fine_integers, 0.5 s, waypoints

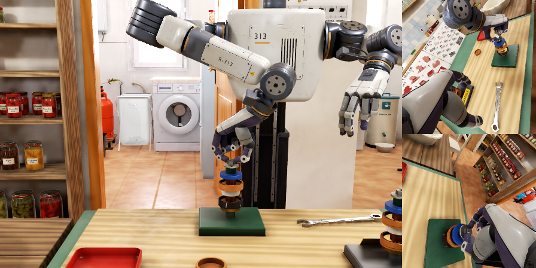R 436 -132 162, 0 1 -100, -50 -87 -1, 5, tips 18 32 107, 18 60 108, 6 45 62, -10 42 56, -22 42 51. L 403 157 245, 0 0 -100, -76 66 0, 77, tips 15 -1 124, 24 -92 125, 6 -93 125, -10 -40 66, -22 -39 60. Base. Camera 1378 -158 423, -98 -5 -20, -5 100 0
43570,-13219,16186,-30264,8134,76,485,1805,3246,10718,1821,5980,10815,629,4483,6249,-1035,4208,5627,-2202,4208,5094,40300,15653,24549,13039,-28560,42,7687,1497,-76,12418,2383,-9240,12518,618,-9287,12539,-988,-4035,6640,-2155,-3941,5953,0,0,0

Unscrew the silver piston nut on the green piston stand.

43559,-13268,16191,-30736,6253,85,0,2051,5457,9227,2314,3865,9311,630,4485,6240,-1055,4227,5618,-2163,4209,5077,40353,15595,24515,13159,-28545,46,7632,1518,-96,12403,2379,-9246,12515,615,-9246,12538,-1001,-3984,6591,-2064,-3915,5898,-8,69,-7
